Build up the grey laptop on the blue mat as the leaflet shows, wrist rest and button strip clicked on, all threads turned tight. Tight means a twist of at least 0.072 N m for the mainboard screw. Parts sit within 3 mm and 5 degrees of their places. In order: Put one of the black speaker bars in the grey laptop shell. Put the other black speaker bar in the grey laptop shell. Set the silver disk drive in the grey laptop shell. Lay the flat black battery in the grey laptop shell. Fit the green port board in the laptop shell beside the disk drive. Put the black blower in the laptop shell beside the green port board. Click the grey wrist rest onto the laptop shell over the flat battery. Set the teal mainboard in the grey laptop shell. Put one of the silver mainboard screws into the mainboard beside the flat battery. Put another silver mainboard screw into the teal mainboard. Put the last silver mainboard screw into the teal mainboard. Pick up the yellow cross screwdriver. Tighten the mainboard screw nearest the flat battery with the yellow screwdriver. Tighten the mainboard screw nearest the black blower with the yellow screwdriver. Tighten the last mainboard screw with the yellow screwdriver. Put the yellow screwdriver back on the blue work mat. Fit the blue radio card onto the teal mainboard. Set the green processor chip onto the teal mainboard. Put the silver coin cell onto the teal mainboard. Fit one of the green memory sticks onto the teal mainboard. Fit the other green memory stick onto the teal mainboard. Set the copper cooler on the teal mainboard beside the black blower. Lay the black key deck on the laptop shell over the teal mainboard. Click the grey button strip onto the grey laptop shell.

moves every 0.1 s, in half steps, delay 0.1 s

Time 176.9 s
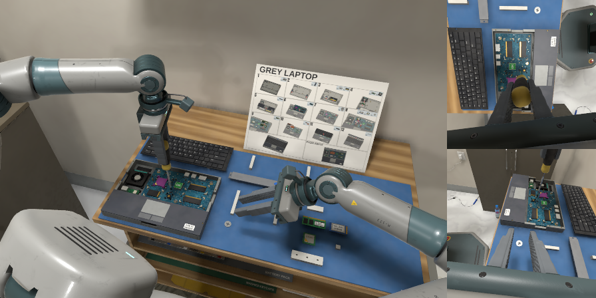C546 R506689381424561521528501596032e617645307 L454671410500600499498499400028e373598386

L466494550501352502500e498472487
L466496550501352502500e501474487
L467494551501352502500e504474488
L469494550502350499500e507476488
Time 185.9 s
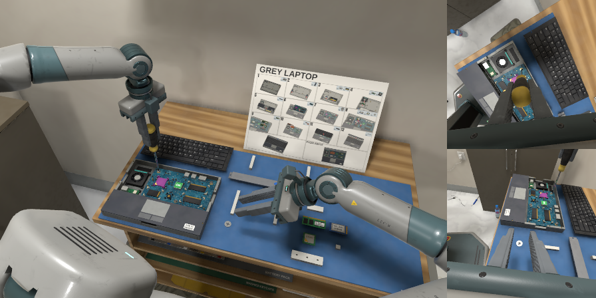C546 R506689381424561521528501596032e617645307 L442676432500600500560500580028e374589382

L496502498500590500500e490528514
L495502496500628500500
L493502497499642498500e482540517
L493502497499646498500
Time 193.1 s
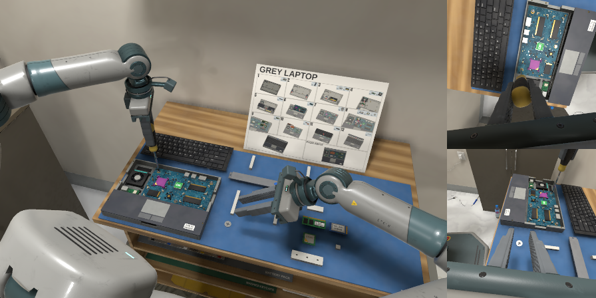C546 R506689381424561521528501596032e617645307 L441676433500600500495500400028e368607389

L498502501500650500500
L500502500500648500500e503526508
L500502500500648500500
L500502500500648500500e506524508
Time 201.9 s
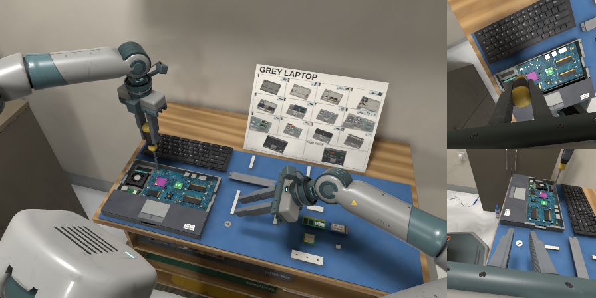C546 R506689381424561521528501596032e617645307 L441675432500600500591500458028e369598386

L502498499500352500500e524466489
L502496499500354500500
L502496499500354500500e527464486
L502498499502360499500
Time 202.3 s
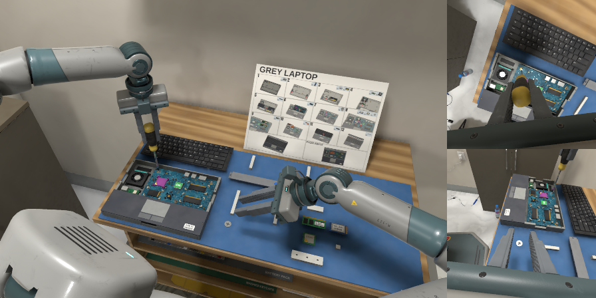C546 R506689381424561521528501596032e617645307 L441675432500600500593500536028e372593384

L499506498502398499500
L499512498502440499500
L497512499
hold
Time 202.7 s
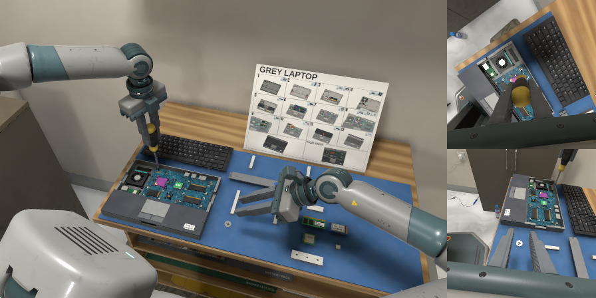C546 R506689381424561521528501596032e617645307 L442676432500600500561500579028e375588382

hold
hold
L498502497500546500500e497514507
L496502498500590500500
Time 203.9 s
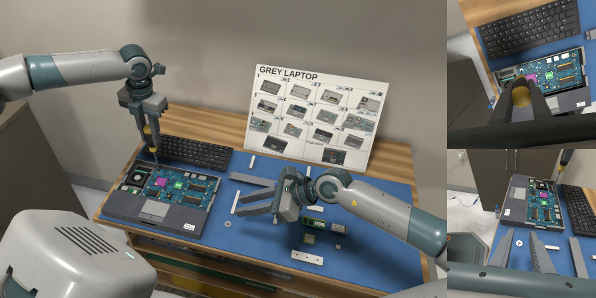C546 R506689381424561521528501596032e617645307 L441676432500600500587500451028e370599386

L496502501499650498500
L496502501499648498500
L496502501500648500500e497536514
L496502501500650500500
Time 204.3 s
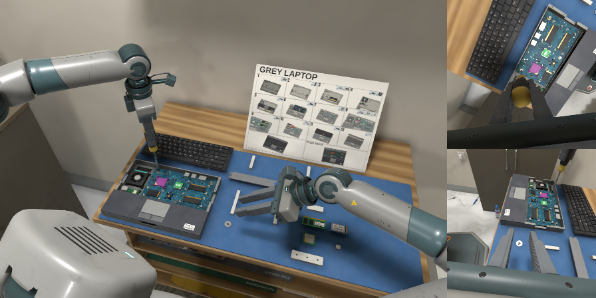C546 R506689381424561521528501596032e617645307 L441676433500600500525500403028e368604388

L497502502500650500500e500530510
L498502501500650500500
L498502501500648500500e505528511
L500502500500648500500
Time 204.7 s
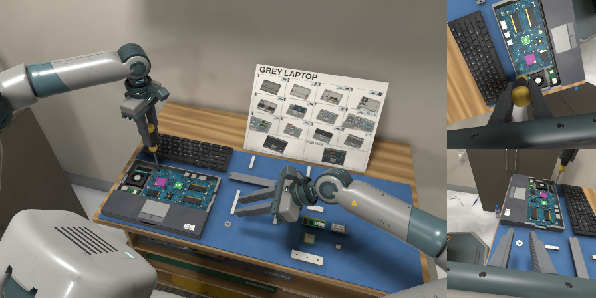C546 R506689381424561521528501596032e617645307 L441676433500600500448500415028e367608389

L500502500500648500500e504526509
L500502500500650500500
L499502498500650500500
L501502497500650500500e506526508
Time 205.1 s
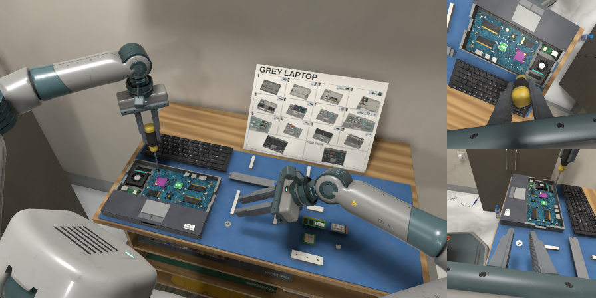C546 R506689381424561521528501596032e617645307 L441676433500600500402500478028e367612391

L501502497500650500500
L501500497500642500500e506518505
L499494498500604500500
L498488497500554500500
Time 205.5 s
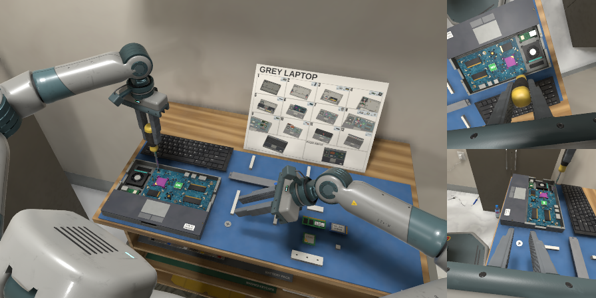C546 R506689381424561521528501596032e617645307 L442676433500600500416500554028e368616392

L496486498500480500500
L496488498501420502500e502486496
L494492499500378500500e502482496
L494496499500360500500e504478495
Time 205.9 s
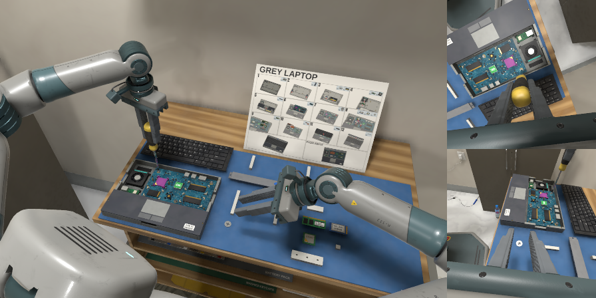C546 R506689381424561521528501596032e617645307 L442675433500600500411500546028e368615391

L494496499500354500500
L493498497500352500500
L493498497501352502500e504480495
L495496496501352502500
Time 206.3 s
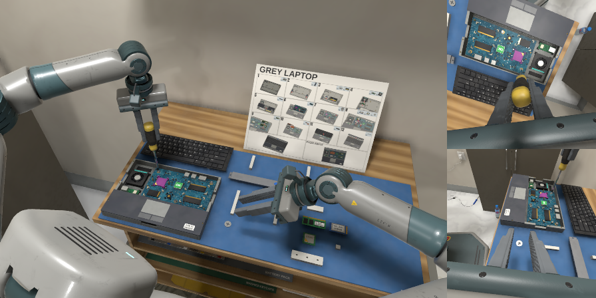C546 R506689381424561521528501596032e617645307 L441675433500600500405500469028e368612390

L495496496500352500500e504472492
L497498495500352500500
L497498495500352500500
L495498493500352500500e507474493
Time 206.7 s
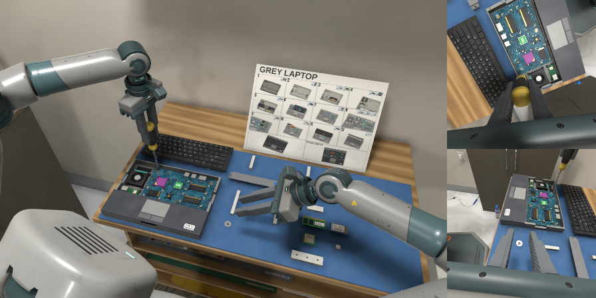C546 R506689381424561521528501596032e617645307 L441675433500600500457500410028e368608389

L498498494500352500500e509470492
L498496494500350500500
L498498494500350500500e512470492
L498498494500358500500
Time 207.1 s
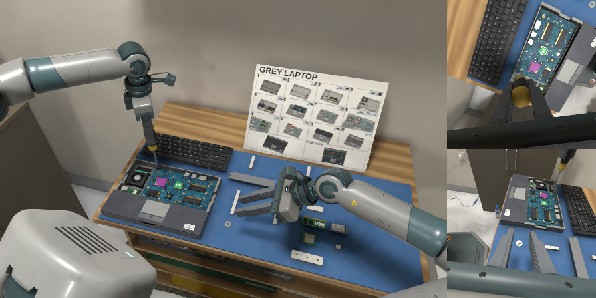C546 R506689381424561521528501596032e617645307 L441675432500600500536500407028e368603388

L499506496500396500500
L498512497
L499512498500476500500
hold
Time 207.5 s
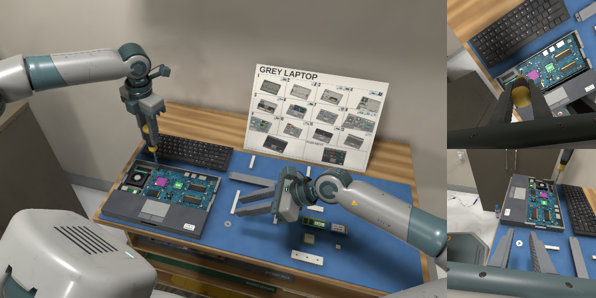C546 R506689381424561521528501596032e617645307 L441676432500600500579500439028e369600387

hold
L498502497
hold
hold
L496502498500542500500e501512504
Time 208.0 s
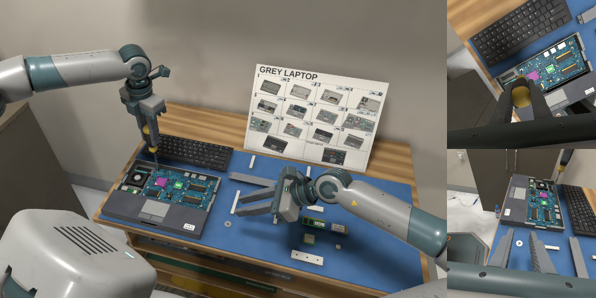C546 R506689381424561521528501596032e617645307 L441676432500600500580500440028e369600387

L497502499500584500500
L496502501499620498500e498528511
L496502501499634498500
L496502501499638498500
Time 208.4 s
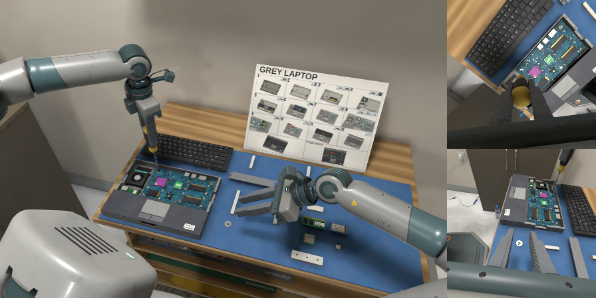C546 R506689381424561521528501596032e617645307 L441676432500600500549500413028e369602387

L497502499500640500500e499534513
L498502501500640500500
L498502501500640500500e502528511
L498502501500640500500
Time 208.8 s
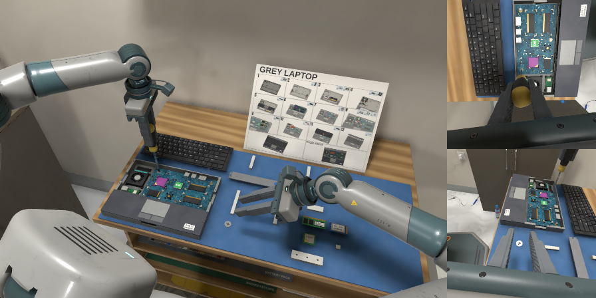C546 R506689381424561521528501596032e617645307 L441676433500600500476500403028e367606389

L498502501500640500500
L500502500500640500500e504526509
L500502500500634500500
L499502498500600500500
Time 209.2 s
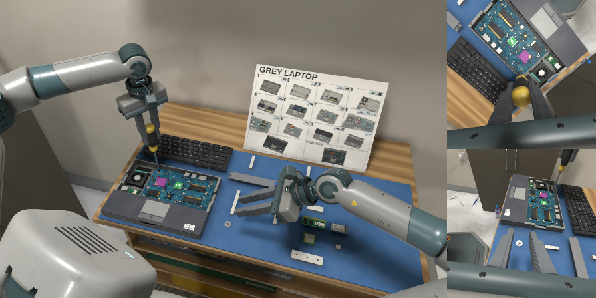C546 R506689381424561521528501596032e617645307 L441676433500600500417500445028e367611390

L499502498
hold
hold
hold
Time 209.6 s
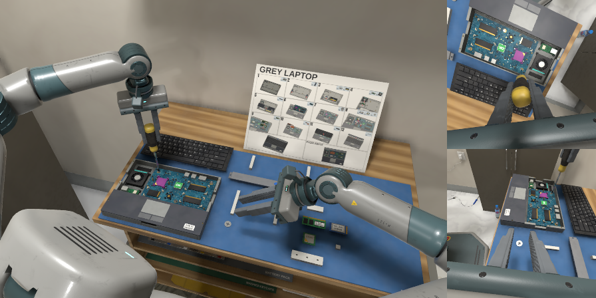C546 R506689381424561521528501596032e617645307 L441676433500600500403500474028e367612391

hold
L498478497500498500500
L498460497500486500500
L501454494500448500500e513468494
L507466493500406500500e517466493
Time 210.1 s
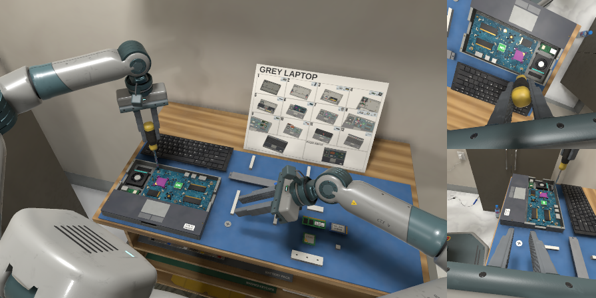C546 R506689381424561521528501596032e617645307 L441674433500600500404500471028e367612390

L517484489500374500500e523468494
L528494488500358500500e531468496
L539496483500352500500e539468497
L550496481500352500500e548468499
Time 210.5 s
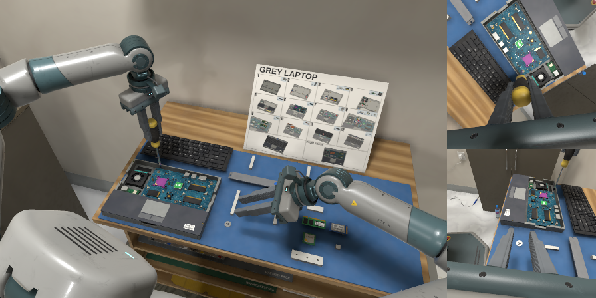C546 R506689381424561521528501596032e617645307 L444671432500600500442500419028e370606389

L560496474500352500500e557468498
L567496474500352500500e563466496
L573496472500350500500e571464495
L577494471500350500500e578464493
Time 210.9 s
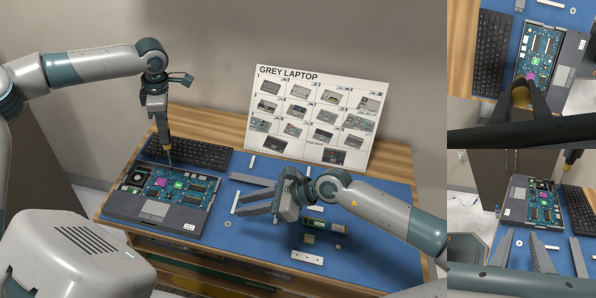C546 R506689381424561521528501596032e617645307 L454671429500600500518500402028e378600389

L582494471500350500500e583462490
L582494471500352500500e585464486
L580494472500352500500e587462482
L577496471500352500500e585464478
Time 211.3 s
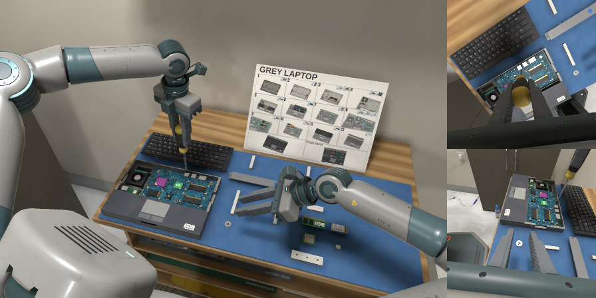C546 R506689381424561521528501596032e617645307 L467670425499600500584500446028e390594387

L574494476502350499500e583466477
L567496478502350499500e581466474
L560496481502350499500e577468471
L550496485502352499500e572468468
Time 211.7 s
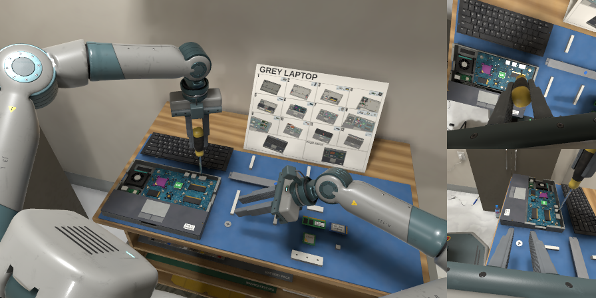C546 R506689381424561521528501596032e617645307 L479670421500600500597501524028e403587383

L538496488502352499500e563470469
L524496493500358500500e553472468
L514496495500396500500
L503496498500440500500
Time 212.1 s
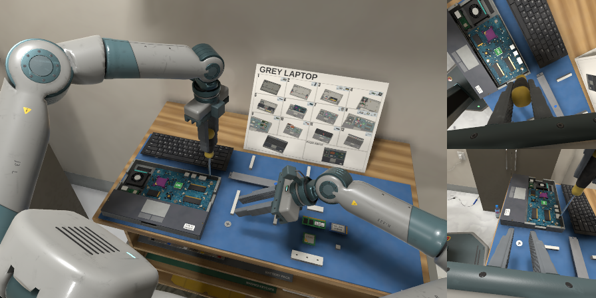C546 R506689381424561521528501596032e617645307 L486670420500600500551500586028e413582378

L500496500502476499500
hold
hold
hold
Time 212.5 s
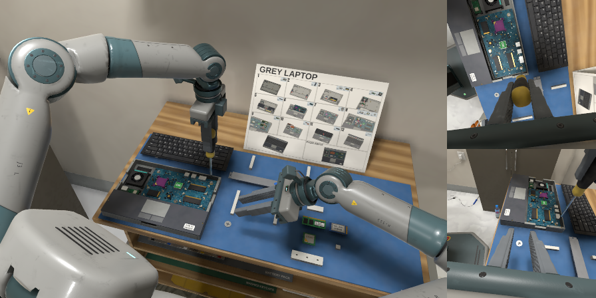C546 R506689381424561521528501596032e617645307 L486669420500600500535500594028e416580376

L498508497
L498516497e499522516
L498524497e495528521
L498526497e494532523
L498526497e494530523
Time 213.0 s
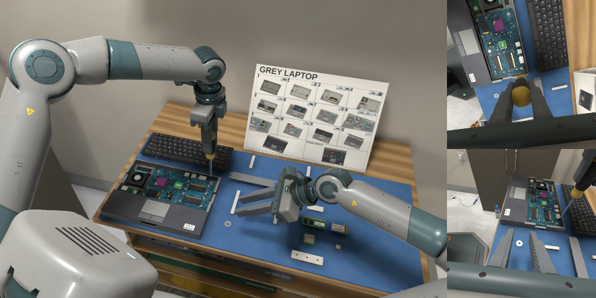C546 R506689381424561521528501596032e617645307 L486672420500600500535500594028e415582377

L498524497e495530521
L498516497
hold
hold
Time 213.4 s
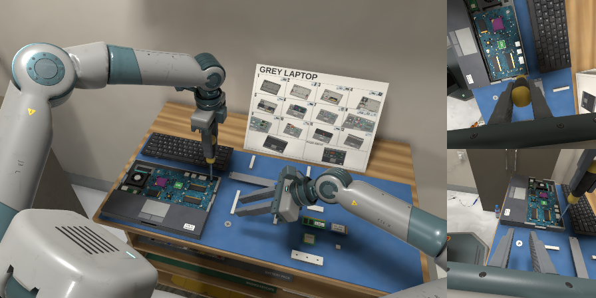C546 R506689381424561521528501596032e617645307 L486676420500600500535500594028e413585380

hold
hold
L496502498498544501500
L496502498498590501500e487532521
